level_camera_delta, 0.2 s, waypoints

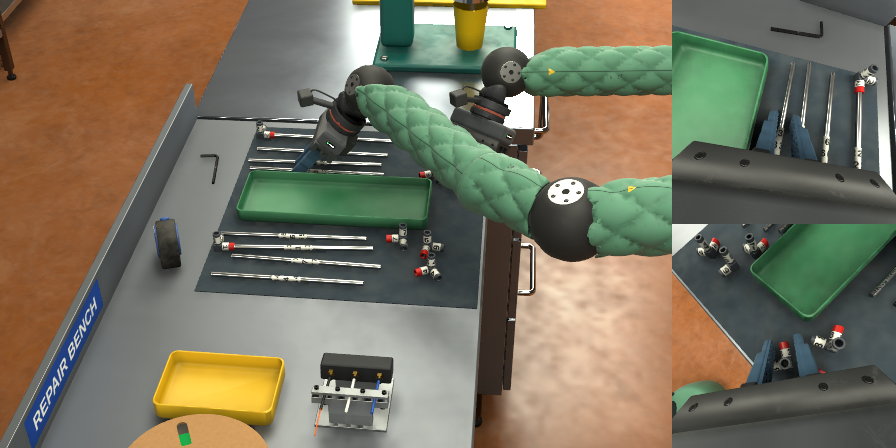R 167 1089 1574, -43 78 -46, -73 0 68, 27. L -113 1093 1651, -62 78 9, 15 0 99, 18. Camera 1990, -3 60 80, 100 5 0

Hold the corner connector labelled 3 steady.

R500500500500500500473 L500502500500500500501
